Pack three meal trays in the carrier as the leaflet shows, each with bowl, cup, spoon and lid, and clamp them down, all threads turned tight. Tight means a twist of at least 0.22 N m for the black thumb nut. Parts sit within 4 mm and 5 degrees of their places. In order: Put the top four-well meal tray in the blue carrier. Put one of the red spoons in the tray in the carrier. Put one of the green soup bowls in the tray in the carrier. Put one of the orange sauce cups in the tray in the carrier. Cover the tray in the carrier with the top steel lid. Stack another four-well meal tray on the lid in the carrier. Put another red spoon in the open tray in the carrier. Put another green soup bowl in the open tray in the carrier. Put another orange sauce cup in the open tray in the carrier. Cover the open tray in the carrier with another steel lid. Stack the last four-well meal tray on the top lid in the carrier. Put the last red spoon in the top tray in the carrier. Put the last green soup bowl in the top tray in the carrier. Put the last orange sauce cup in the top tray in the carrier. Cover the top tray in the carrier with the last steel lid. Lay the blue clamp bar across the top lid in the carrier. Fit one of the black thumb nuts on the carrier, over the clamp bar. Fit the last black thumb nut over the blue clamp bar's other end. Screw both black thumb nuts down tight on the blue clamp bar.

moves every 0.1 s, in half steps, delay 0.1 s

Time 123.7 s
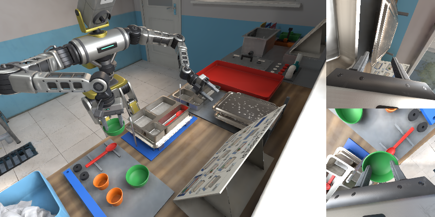C537 R434623389500600499402500481053e363559382 L556637454568538438528408475064e512591555

R542472582502512500500e558474505
R563484572500512500500e581474510
R579494558500512500500
R585502547500510500500
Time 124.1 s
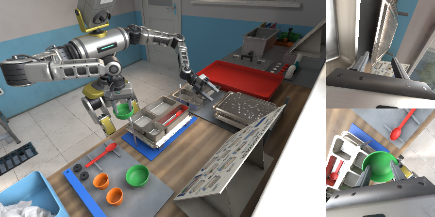C537 R447617407499600499400499491053e380553384 L557637454568538438528408475064e512591555

R574518536502508500500
R557530525500506500500
R534530514500504498500
R513524506
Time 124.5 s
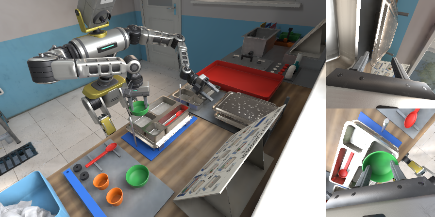C537 R460622413499600500400499496053e394555388 L557637454568538438529408475064e512591555

R502514500
hold
hold
hold
R498510500
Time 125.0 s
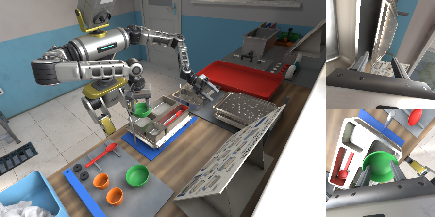C537 R460624414499600500400499496053e395556388 L557637454568538438528408475064e512591555

R498522500500498500500
R498534500500496500500
R498542500500496498500
R498546500
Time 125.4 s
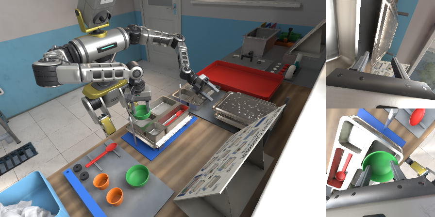C537 R460630413500600500400500494053e395560387 L557637454568538438528408475064e512591555

R500542500
R500532500
R500522500
R500512500
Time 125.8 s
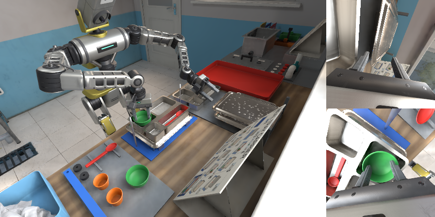C537 R460638413500600500400500493053e395564387 L557637454568538438528408475064e512591555

R500506500
hold
hold
R500500500500500500490
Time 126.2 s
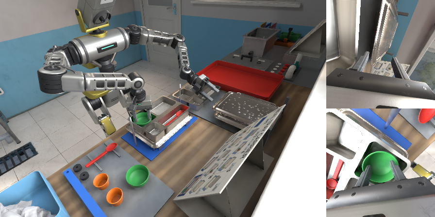C537 R460639413500600500400500494053e396564387 L557637454568538438528408475064e512591555

R500500500500500500490
hold
hold
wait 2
R500488500500500500503
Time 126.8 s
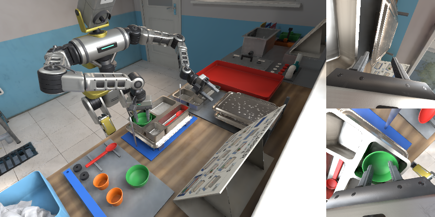C537 R460639413500600500400500494043e396564387 L556637454568538438528408475064e512591555

R500474500e500478502
R498456500e496470501
R492448497
R471456488
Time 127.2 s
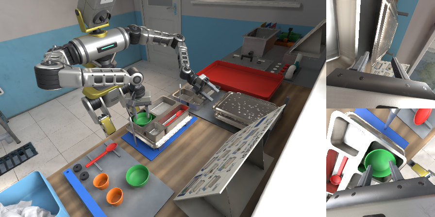C537 R459631413500600500400500494046e394559387 L557637454568538438528408475064e512591555

R447472475
R424490462
R409502452500502500467
R406506444
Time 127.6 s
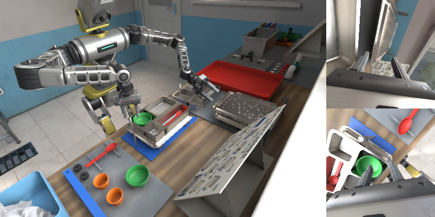C537 R444628406501600500400501494026e377558382 L557637454568538437528408475064e512591555

R412508434
R421510424500500502500e407510500
R432510415e421508506
R447510407e438506508
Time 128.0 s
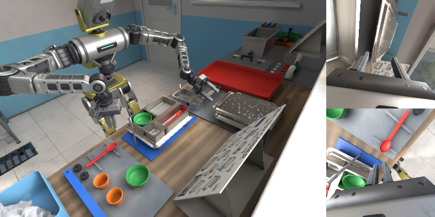C537 R426630389501600500400501494013e356560382 L557637454568538438528408475064e512591555

R460510398500502502500
R477508392
R491510392
R506510392498500500500
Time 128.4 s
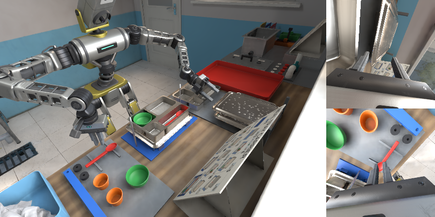C537 R420632366500600501400500495013e352562383 L556637454568538438528408475064e512591555

R515510393
R518520404
R518530422
R514532451
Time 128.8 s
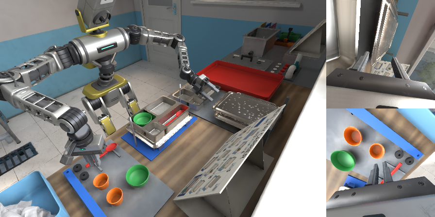C537 R423636346500600500400500496013e362566381 L557637454568538438528408475064e512591555

R508526481
R504516497
hold
R502500500500502500500
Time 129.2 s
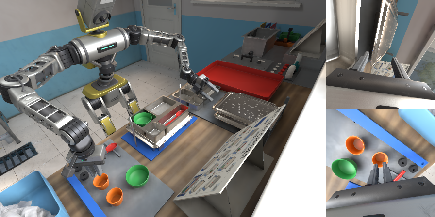C537 R424640343500600500400500495013e365567381 L556637454568538438528408475064e512591555

hold
hold
R500510500
R500520500
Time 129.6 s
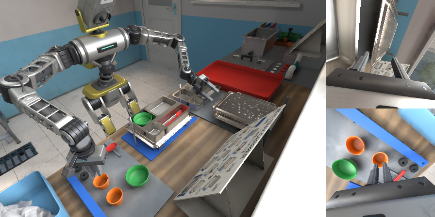C537 R424640343500600500400500496013e365568381 L556637454568538438528408475064e512591555

R500530500
R500538500
R500538500
R500536500
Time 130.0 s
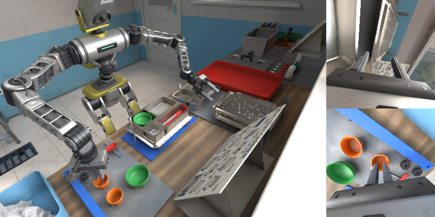C537 R424648343500600500400500496013e367571381 L556637454568538438528408475064e512591555

R500528500
R500520500
R500510500
R500506500
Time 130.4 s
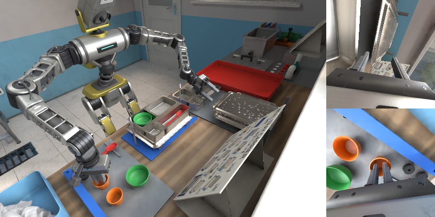C537 R424652343500600500400500496013e368573381 L556637454568538438528408475064e512591555

hold
R500500500500500500511
hold
hold
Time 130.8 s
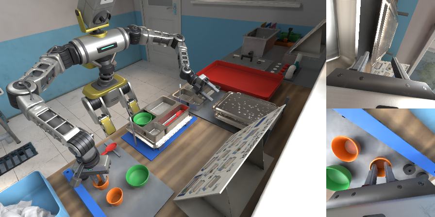C537 R424653343500600500400500496021e368573381 L556637454568538438528408475064e512591555

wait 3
R500488500e502488498
R502476502
R507460507
R514448514
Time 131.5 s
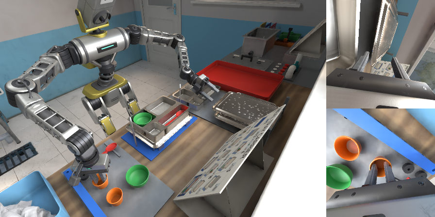C537 R424650343500600500400500496021e368571381 L557637454568538438528408475064e512591555

R534448533
R552458553
R564464565
R570466569
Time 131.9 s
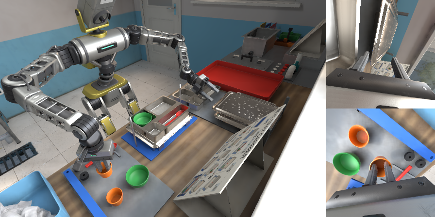C537 R433639352500600500400500496021e370566381 L556637454568538438528408475064e512591555

R570466571
R570464569e549476508
R568464569
R568464569
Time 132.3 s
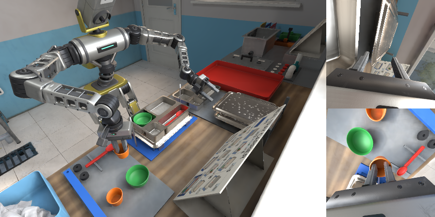C537 R448631367500600500400500496021e381561383 L556637454568538438528408475064e512591555

R570466569
R570466569
R568468569
R566474565
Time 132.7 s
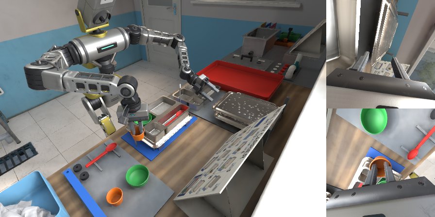C537 R463624382500600500400500496021e394558387 L557637454568538438528408475064e512591555

R556490555
R541506543
R523516525
R511520509
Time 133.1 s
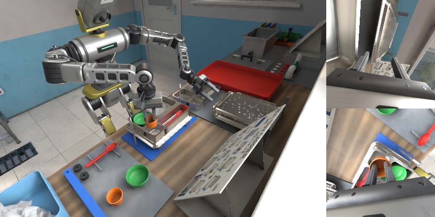C537 R474622393500600500400500496021e403558391 L557637454568538438528408475064e512591555

R504514502
hold
hold
hold
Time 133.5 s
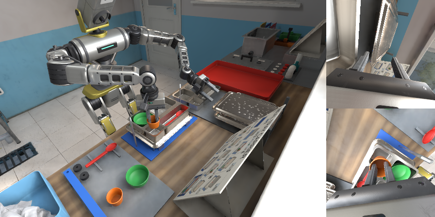C537 R475625394500600500400500496021e404559392 L556637454568538438528408475064e512591555

hold
Le491520505
Le485534508
Le483536508
Le483536506
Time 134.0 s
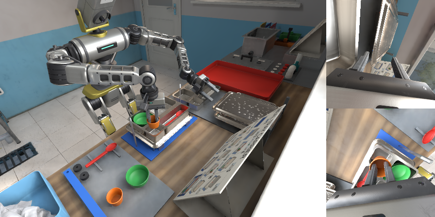C537 R475625394500600500400500496021e404559392 L557637454568538438528408474064e511595556

Le483536506
Le481536504
Le479536503
Le478538501
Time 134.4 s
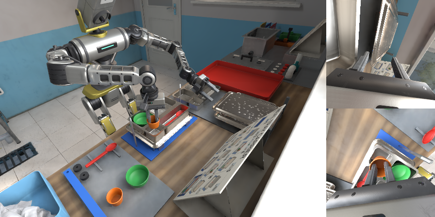C537 R475625394500600500400500496021e404559392 L556637454568538438529408474064e507602558

Le476540499
Le474540497
Le476536497
hold
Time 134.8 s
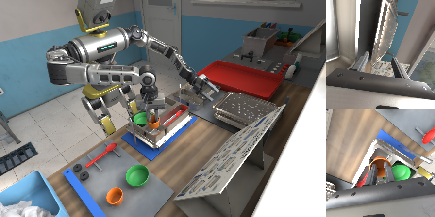C537 R475625394500600500400500496021e404559392 L556637454568538438529408474064e500612558

hold
hold
R500510500500498500500 L507502495
R500522500e502506500 L511504489
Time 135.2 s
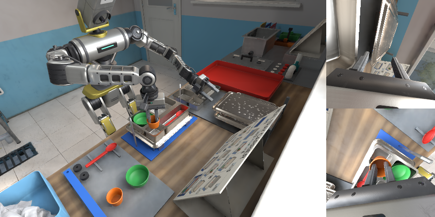C537 R475625394500600500400500496021e404559392 L557637454568538438528408475064e500613558

R498536498500496500500e504508500 L516506484500500498500
R498542498e502518498 L520508482
R500542500e502520500 L520510482
R500538498 L518510484
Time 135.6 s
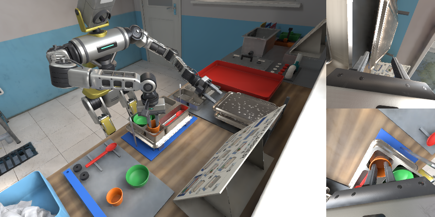C537 R475634394500600500400500494021e404563392 L561639450569537438527407474064e501614553

R500530500 L514508486
R500520500 L509502489
R500514500 L505504495
R500508500
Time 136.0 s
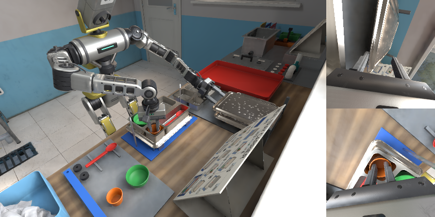C537 R475639394500600500400500494021e405566392 L563640447568538438527407474064e501615550

L502498500496500498500
R500500500500500500490 L500492502493500493500
R500500500500500500490 L498488502489500489500
R500500500500500500490 L496482503486500484500
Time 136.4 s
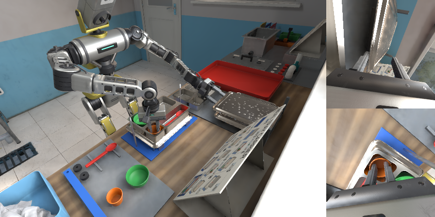C537 R475639394500600500400500494011e405566392 L563639448570533436524406478064e500616550

L496484503488500486500
L498490502491500491500
L500494500495500493500
hold
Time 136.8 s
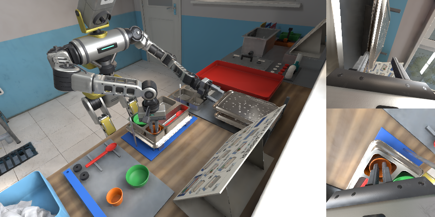C537 R475639394500600500400500494011e405566392 L563637448572521434516402485064e496621551

R500500500500500500503
L500498502500500500460
L500498502500500500460
L500500500500500500460
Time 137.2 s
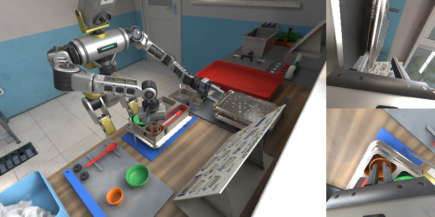C537 R475639394500600500400500494014e405566392 L563636448572521434515402486035e495622551

L500500500500500500465
hold
hold
hold
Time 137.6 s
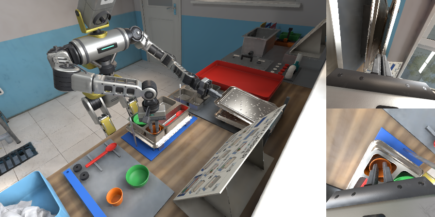C537 R475639394500600500400500494014e405566392 L563636448572520434514402486004e495622551

hold
hold
R500488500 L500490500
R500474500 L500478502
R498458502 L502462512502506500500
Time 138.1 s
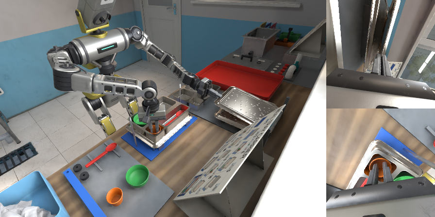C537 R475638394500600500400500494014e405564392 L563635448572521434515402486004e496621552

R492450503500502500500 L509454527500514500500
R473454509500510500500 L514456546496524498500
R447468520500516500500 L515464558497532496500
R420482524500524500500 L510474564497536496500
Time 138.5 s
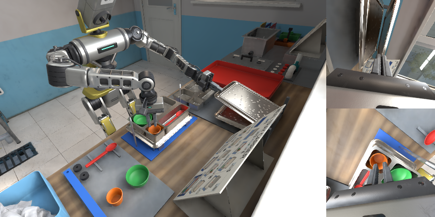C537 R471628395500600500400500499014e398559389 L565627456562521424514402484004e502606565

R404492526500530500516 L508476562497536496500
R396498523500534500500 L501478557498536498500
R395500515502534502500 L497474552496536498500
R393506499502534502500e407492486 L488472547496534498500
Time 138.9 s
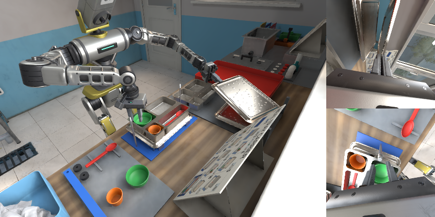C537 R450626400501600499402501521030e379556383 L566622469538520410508402482004e503591575

R395512483500536502500 L477468539496534498500
R399518469500536500500 L466462532496536498500
R402524459502534500500 L457460525496536498500
R407526454502534502500 L448450516496536500500
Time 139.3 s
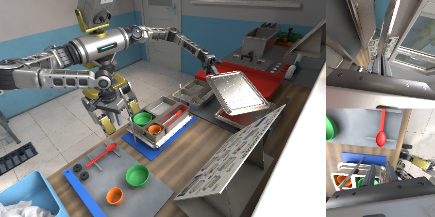C537 R428629396501600500411501546030e356558383 L560616478512518402502402482004e503583579

R411528453500532502500 L439446506496536500500
R423536458500526500500 L428442495494536499500
R440542466500520500500 L421444484494536499500
R466536480500512502500 L421454474496536500500
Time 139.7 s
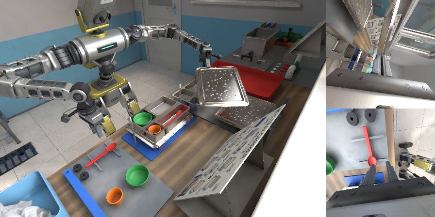C537 R411635387500600500422500563030e341563386 L548605479488517402498401483004e502580580

R485528492 L424468466496536500500
R496516498 L428484463496536501500
L429494459496536501500
L425504454494536501500
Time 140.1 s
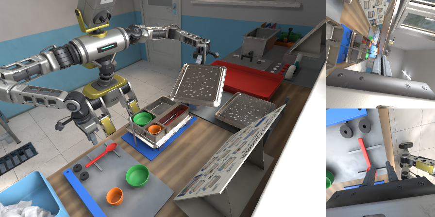C537 R406641385500600500426500567030e338565387 L531598473461516409494401485004e505582576

L418510449494534501500
L412510447496526501500
L408510444498520502500
L412516449498514502500
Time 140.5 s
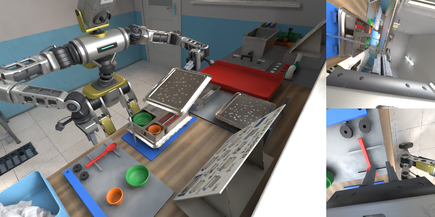C537 R407641385500600500426500567030e338565387 L513600462440514421491401489004e508590567

L423526454498510502500
L448540467498506502500
L472550482
L491560495
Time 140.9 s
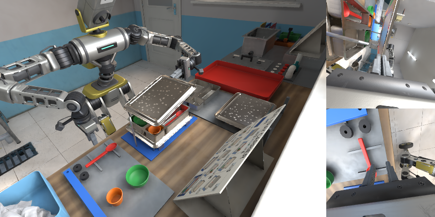C537 R406641385500600500426500567030e338565387 L496608451433514427491401490004e509597560

L496566500
L500552500
L500532500
L500514500
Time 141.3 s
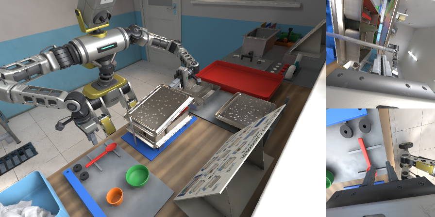C537 R407641385500600500426500567030e338565387 L495620451433514427491401490004e507602558

L500504500496500501500
hold
hold
hold
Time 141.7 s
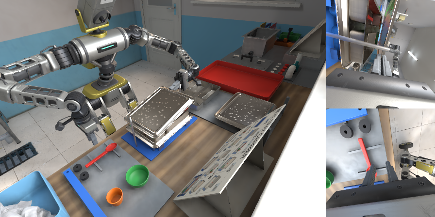C537 R407641385500600500426500567030e338565387 L495621451433513427491401491004e507602558

hold
hold
L500496500
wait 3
L500506500498502504500
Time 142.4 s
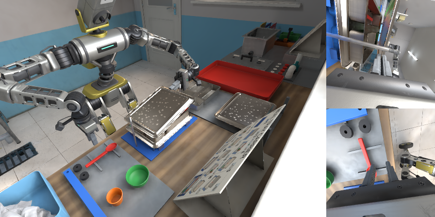C537 R407641385500600500426500567030e338565387 L495621451433513427491401491004e507602558

L498512502
L496516501498502504500
L498516500
L500516500
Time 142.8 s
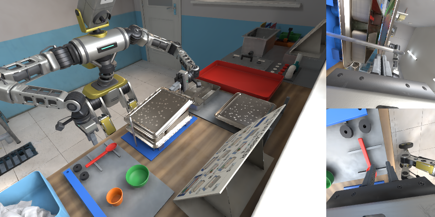C537 R406641385500600500426500567030e338565387 L495624451432511428493401491004e506604557

L502514502
L500514502
L500514500
L500516500
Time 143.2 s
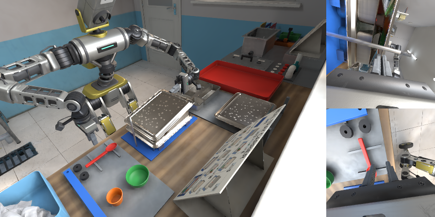C537 R407641385500600500426500567030e338565387 L495627452432511427493401492004e506605557

L500514500
L502516500502500498500
L502516502
L502516502
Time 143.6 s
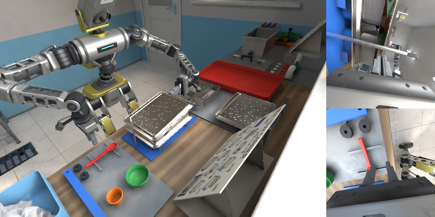C537 R406641385500600500426500567030e338565387 L495630452432510428493401492004e505607556

L500516502
L502516500504500497500
L500514500
hold
